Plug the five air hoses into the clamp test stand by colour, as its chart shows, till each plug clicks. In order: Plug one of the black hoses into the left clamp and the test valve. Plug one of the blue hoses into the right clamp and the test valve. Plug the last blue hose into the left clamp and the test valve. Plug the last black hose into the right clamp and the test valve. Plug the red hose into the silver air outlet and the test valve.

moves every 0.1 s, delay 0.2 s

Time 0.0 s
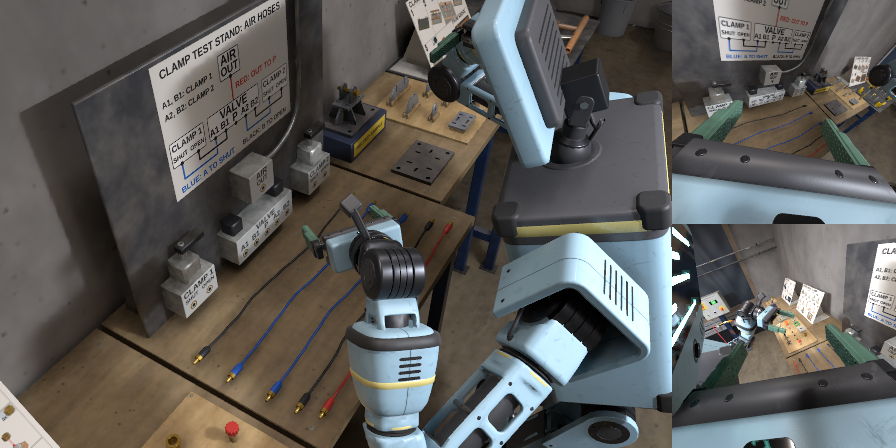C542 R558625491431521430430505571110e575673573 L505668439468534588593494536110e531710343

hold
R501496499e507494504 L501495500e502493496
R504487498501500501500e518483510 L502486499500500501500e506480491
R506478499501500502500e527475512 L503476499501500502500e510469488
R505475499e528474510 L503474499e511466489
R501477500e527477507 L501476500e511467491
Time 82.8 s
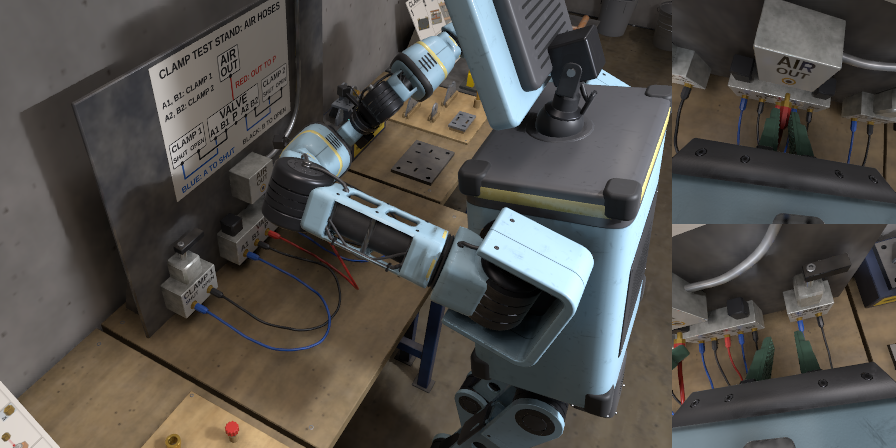C542 R502716559448580531552500585030e592642576 L473720521449580531552500585014e489649432

L495499503
L493499504
L493499504
L492500504
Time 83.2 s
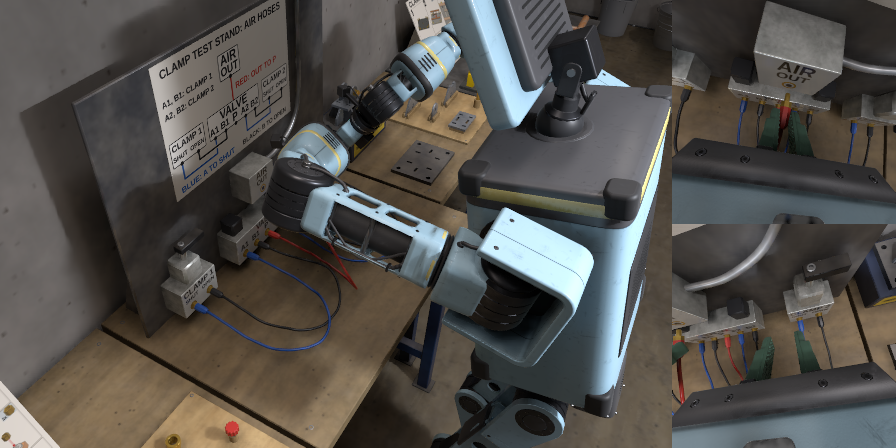C542 R501716559448580531552500585030e592642576 L471720522449580531552500585014e489650432

L493500505
L494500504
L496500504
R500500500
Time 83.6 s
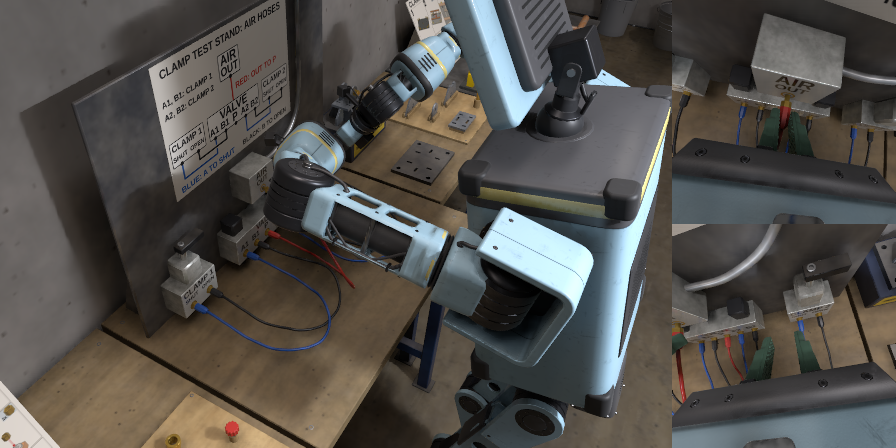C542 R501716559448580531552500585030e592642576 L468720523449580531552500586014e490651433

hold
hold
hold
L495500504
L492500506
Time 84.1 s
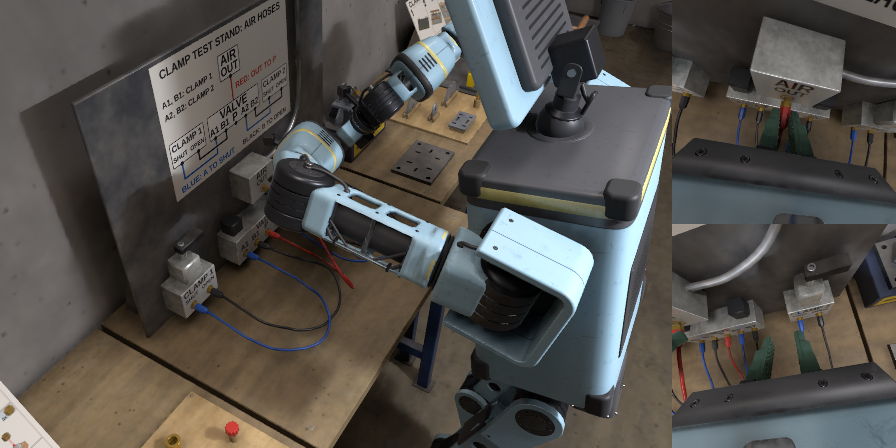C542 R502716559448580531552500585030e592642576 L467720524449580531552500586014e490651434

L490500507
L488500508
hold
hold
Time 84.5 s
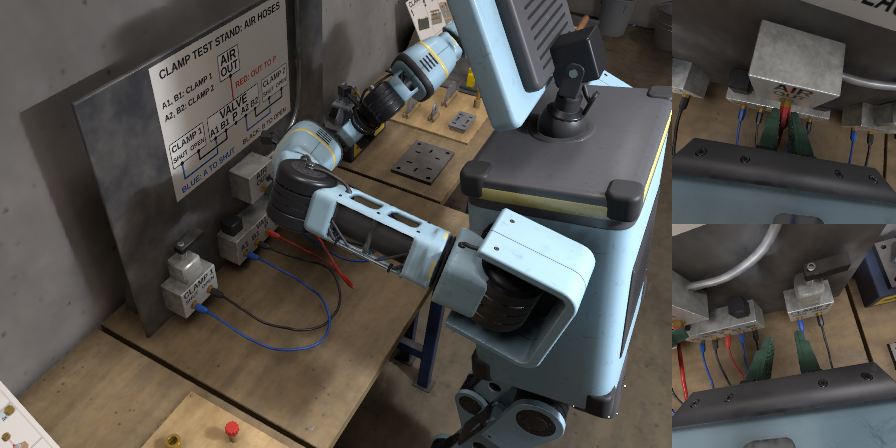C542 R502715558448580531552500585030e592642576 L466720525449581530552500586014e490652434

L495499504
L498499502e500495499
Re500496499 L501499500
L504499498
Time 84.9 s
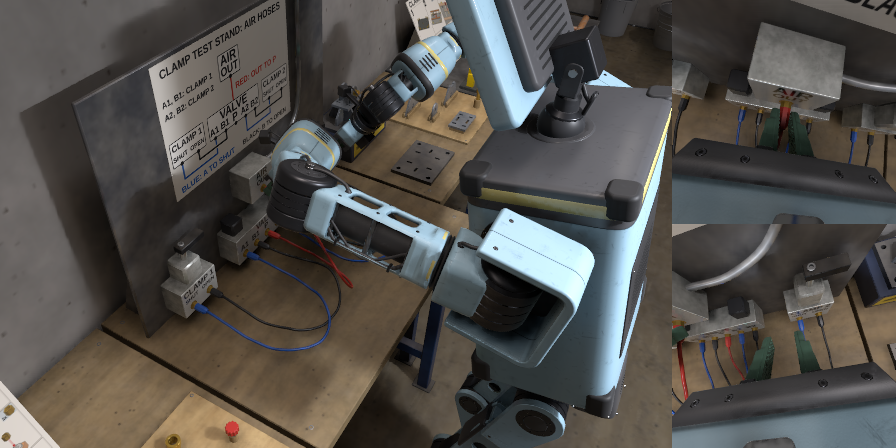C542 R502716559448580531552500585030e592642576 L466720525450581530552500586014e490652435

hold
hold
hold
L504499499500500500516
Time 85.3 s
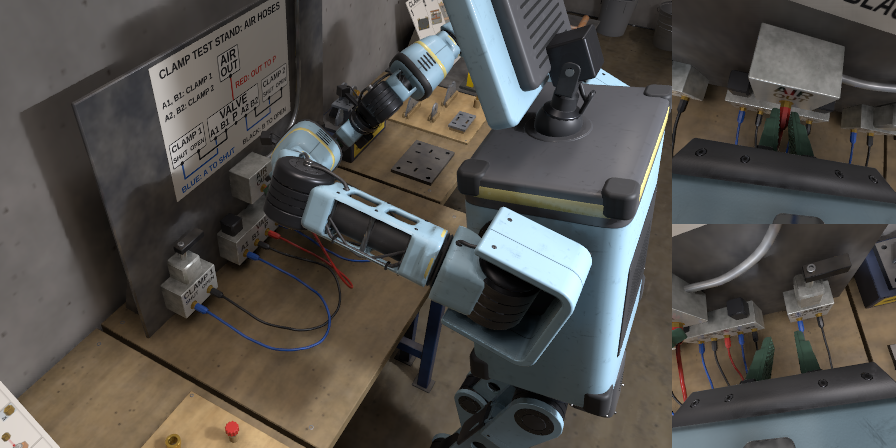C542 R501716559449580531552500585030e592641576 L466720525448580532552500585014e490650434

hold
hold
hold
L500501500
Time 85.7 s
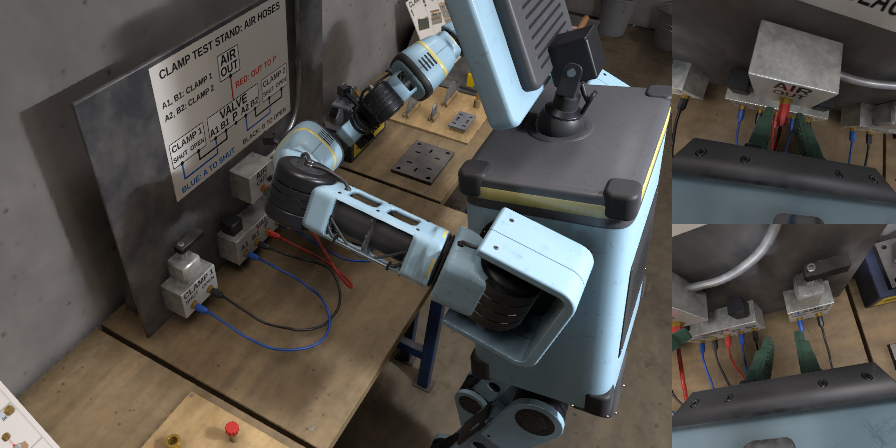C542 R502716559448580531552500585030e592641576 L467720524448579532552500585030e490650434

hold
hold
R502500499 L502497499
R504500498500500500505 L504494497500500500505
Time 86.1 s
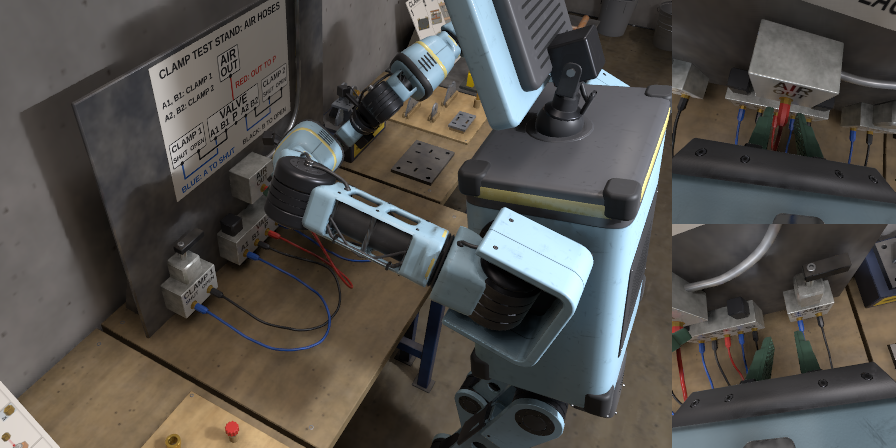C542 R501716559448580531552500585030e592641576 L467720524448580532552500585030e490650434

R508499496 L507489493
R512498494500501500506 L511486488500499500506
R516497494500503500500 L514485480500497500500
R519497494500504500511 L516488471499495499511
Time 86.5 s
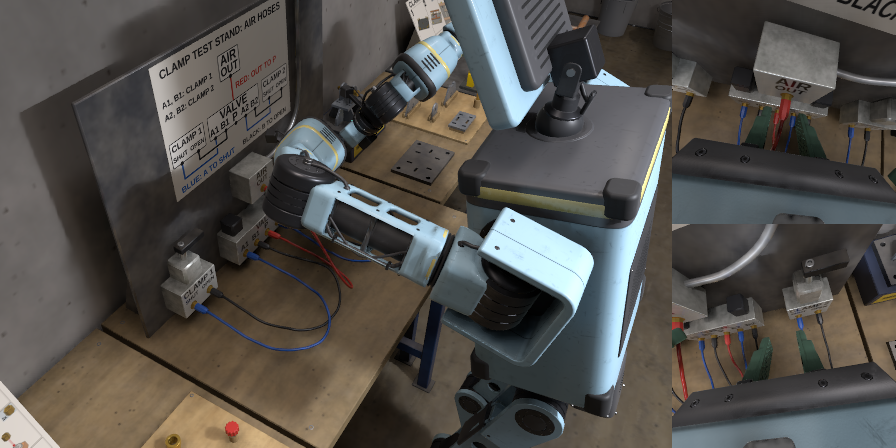C542 R504716558448580531552500585038e593641576 L469716522448579532552500586038e490648433

R521496495500506500500 L517493462499493499500
R522495497500508499508 L517497457499492500508
R520494498500508499500 L516499458500492500500e495489478
R517495498500506500503 L513500463500493500503
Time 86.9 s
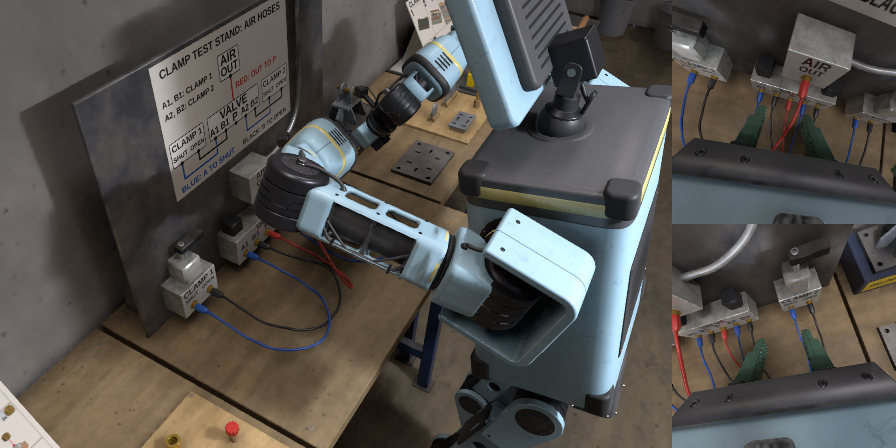C542 R512714555451580535558501581056e596640578 L477712509446580527545500589055e487643425

R513497499500504500500 L509500473499495500500
R508499500500503499500 L506501483499497500500
L503501492
hold
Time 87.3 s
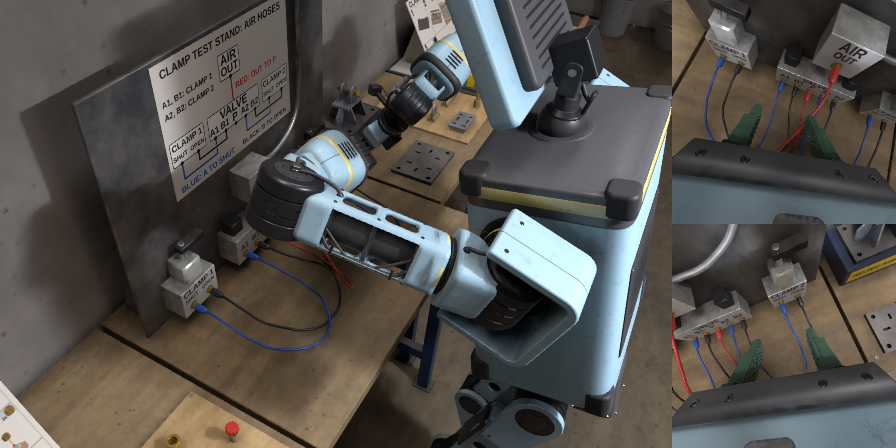C542 R519712555454580539565500576060e600639579 L482712495444580523537500593060e486639416

R500500500
hold
hold
hold
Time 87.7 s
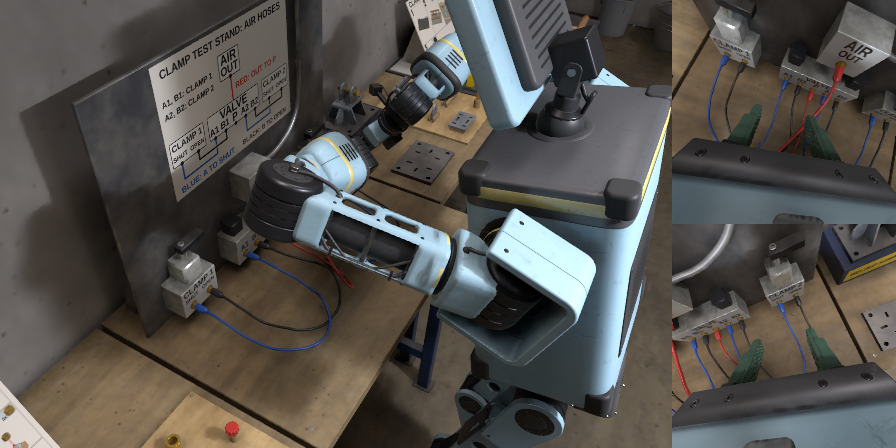C542 R520712555455580539565500576060e600639579 L482712494444580522536500593060e485639415

hold
hold
hold
hold
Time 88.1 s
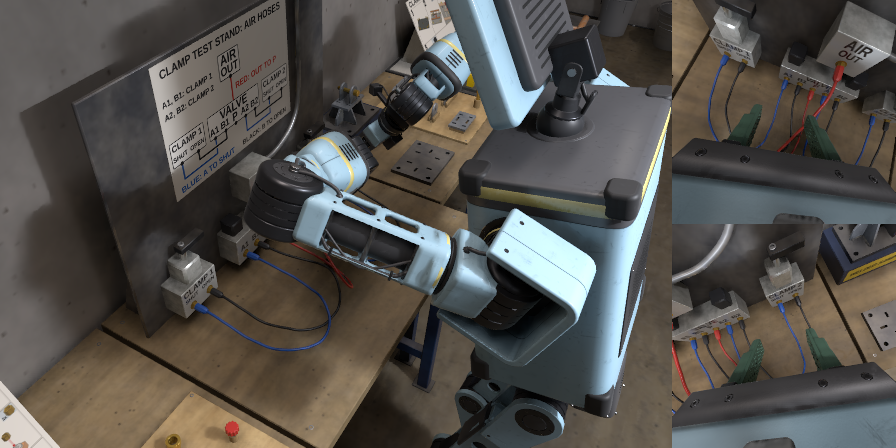C542 R520712555455580539565500576060e600639579 L482712494444580522536500593060e485639416

done
